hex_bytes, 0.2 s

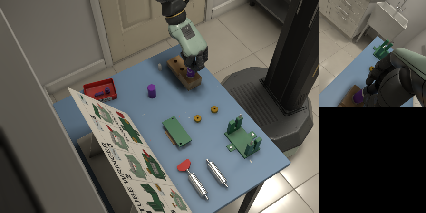R 74 912 793, -2 100 5, 60 5 -80, 19, tips 19 35 148, 31 72 149, 7 73 149, -13 52 67. Base. Camera 1036, -3 83 56, 100 4 0

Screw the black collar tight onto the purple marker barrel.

7DE80D800822843BB6F758008008008008008008008008008008008008018007FD
